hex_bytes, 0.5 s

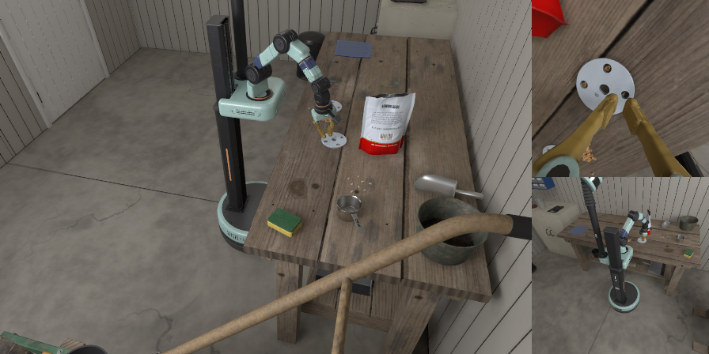R 212 926 1253, 17 99 5, -95 17 -24, 10. Camera 1771, -2 68 73, 100 3 0

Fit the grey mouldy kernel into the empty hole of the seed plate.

80E785830800800800CCC
